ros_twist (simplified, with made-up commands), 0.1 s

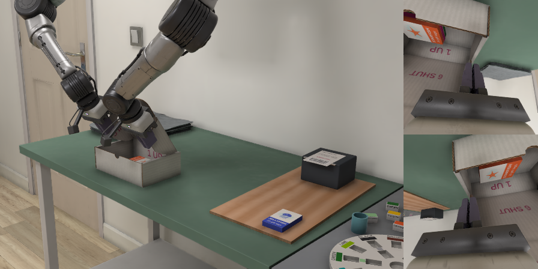R -141 -60 929, 55 1 -83, 1 100 2, 2. L -143 140 929, 55 1 -83, -4 100 -2, 2. Base. Camera -997 -1097 1339, 69 67 -28, 70 -72 1

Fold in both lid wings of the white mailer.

right_twist: {linear: {x: -0.029, y: 0.000, z: -0.066}, angular: {x: 0.00, y: -0.55, z: 0.02}}
right_gripper: {position: 0.000}
left_twist: {linear: {x: -0.024, y: -0.001, z: -0.062}, angular: {x: 0.02, y: -0.58, z: 0.03}}
left_gripper: {position: 0.000}
cmd_vel: {linear: {x: 0.000, y: 0.000}, angular: {z: 0.00}}
